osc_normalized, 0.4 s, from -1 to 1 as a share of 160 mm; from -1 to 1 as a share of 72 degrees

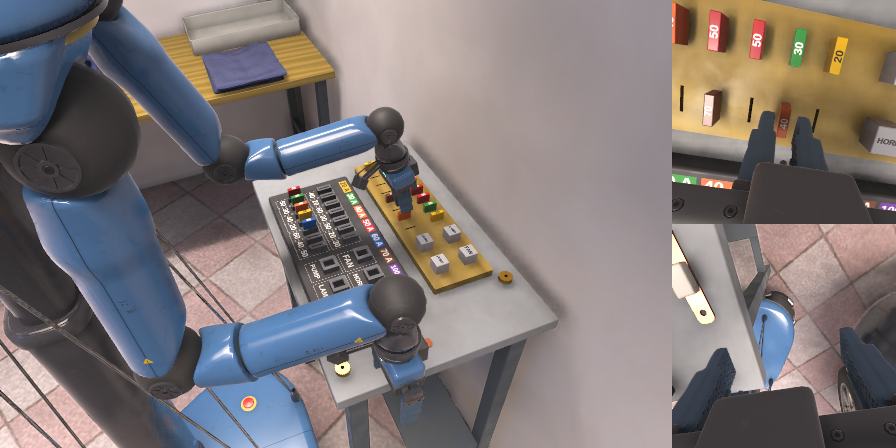R 363 -284 67, 0 0 -100, 0 -100 0, 94. L 572 120 64, 21 0 -98, 0 -100 0, 18. Base. Camera 188 -635 806, 20 70 -69, 94 -34 -7

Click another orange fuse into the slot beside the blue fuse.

[0.000, 0.000, 0.000, 0.000, 0.000, 0.000, -1.00, 0.005, -0.001, -0.107, 0.000, 0.000, 0.000, 0.61, 0.000, 0.000, 0.000]
